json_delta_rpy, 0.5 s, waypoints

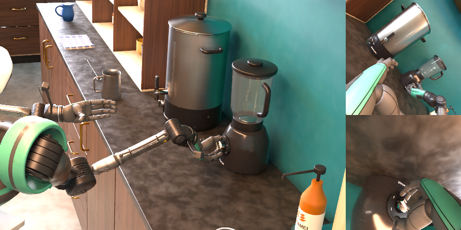R 661 -485 89, 85 -53 0, 14 22 -97, 45, tips 15 18 124, 24 79 125, 7 77 125, -10 40 66, -22 39 60. L 545 -89 154, -16 -98 8, -99 16 1, 96, tips 15 36 106, 21 -129 107, 4 -130 108, -13 -130 105, -30 -124 85. Camera -964 -1021 1011, 82 36 -43, 43 -90 6

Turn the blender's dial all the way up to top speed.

{"right": {"position": {"x": -24.3, "y": 18.2, "z": 3.5}, "rotation": {"roll": -3.6, "pitch": 3.7, "yaw": 0.4}, "thumb": {"thumb_x": -0.3, "thumb_y": -0.5, "thumb_z": 0.0}, "index": {"index_x": 0.0, "index_y": -0.9, "index_z": 0.3}, "middle": {"middle_x": 0.0, "middle_y": 0.3, "middle_z": 0.0}, "ring": {"ring_x": 0.0, "ring_y": 0.0, "ring_z": -0.1}, "little": {"little_x": 0.2, "little_y": 0.0, "little_z": 0.1}}, "left": {"position": {"x": 0.5, "y": -0.4, "z": -0.3}, "thumb": {"thumb_x": 0.1, "thumb_y": 0.2, "thumb_z": 0.9}, "index": {"index_x": 0.1, "index_y": 0.0, "index_z": 0.0}, "middle": {"middle_x": 0.1, "middle_y": -0.2, "middle_z": -0.1}, "ring": {"ring_x": 0.1, "ring_y": 0.2, "ring_z": 0.0}, "little": {"little_x": 0.0, "little_y": -1.0, "little_z": -1.4}}}
